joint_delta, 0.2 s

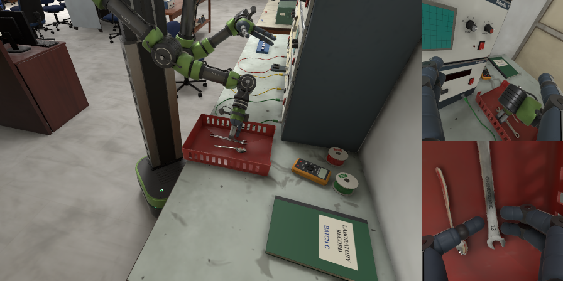R joints -48 40 38 -44 -90 -79, 529 148 17, 1 -11 -99, -65 75 -9, 19, tips 0 -19 130, 12 18 130, -12 17 130. L joints 68 -20 143 102 -103 55, 386 349 375, 98 -3 -18, 2 -96 28, 126, tips 0 75 145, 12 -74 147, -12 -74 147. Torso joints 711. Camera 1170 -328 664, -67 38 -64, 49 87 0

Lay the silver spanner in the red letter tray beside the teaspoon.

R521448649505460438501t500500500i500500500m500501501 L500499501500500500500
